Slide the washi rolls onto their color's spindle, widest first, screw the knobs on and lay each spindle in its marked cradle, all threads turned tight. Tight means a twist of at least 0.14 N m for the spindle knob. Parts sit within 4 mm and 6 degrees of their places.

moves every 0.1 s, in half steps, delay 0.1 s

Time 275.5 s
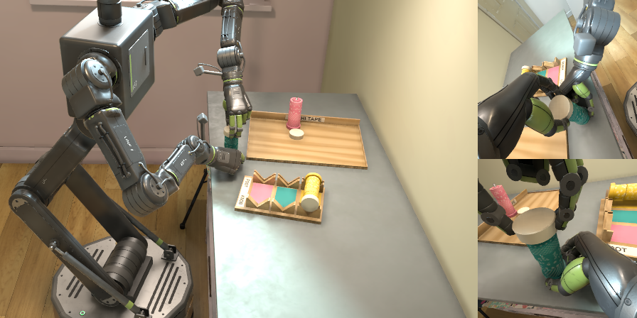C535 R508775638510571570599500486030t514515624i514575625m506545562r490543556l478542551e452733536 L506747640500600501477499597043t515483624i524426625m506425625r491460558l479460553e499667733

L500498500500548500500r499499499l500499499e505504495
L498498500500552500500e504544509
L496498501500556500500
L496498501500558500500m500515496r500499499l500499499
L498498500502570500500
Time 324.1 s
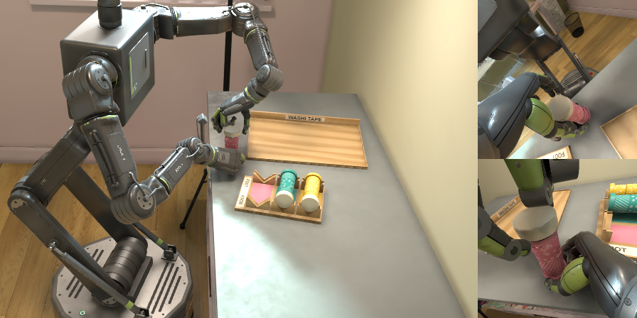C535 R508775637510570570599500486030t515515624i514575625m506545563r490543556l478542551e444742539 L507746640500600500600500498062t515492624i524415626m507414625r490460566l479461559e512679704

L496498501498398500500e475500586
L498498500498390500500
L498496500498390500500e461484587
L498498499498392500500
L498498499500398498500e463462560
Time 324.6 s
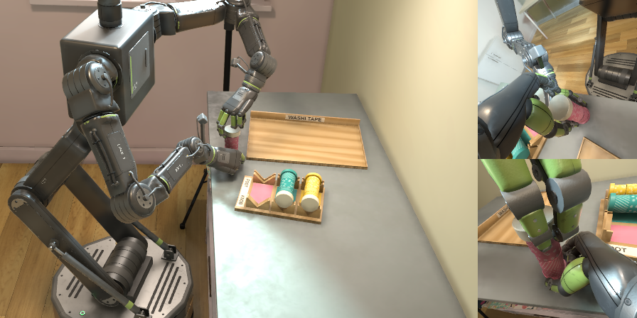C535 R508775638510571570599500486030t515515624i514575625m506545563r490543556l478542551e444742539 L507746640500600501557500583062t515492624i524415626m507414626r490460566l479461560e504676727

L498496499498418500500e472454537
L497496497498440500500
L500500498500448500500
L500498498500450500500e493456497
L496498499500452500500e496458491
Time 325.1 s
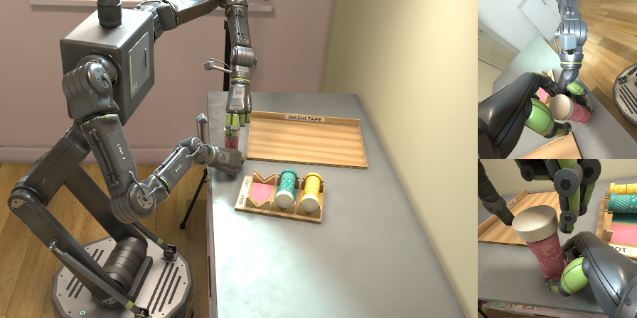C535 R508775638510571570599500486030t515515624i514575625m506545563r490543556l478542551e444741539 L507746640500600500503500600062t515492624i524415626m507414626r490460566l479461560e499667732

L496498499500454500500
L498498499500454500500
L500498500498452500500
L500498500498450500500
L500498500500436500500e514534489
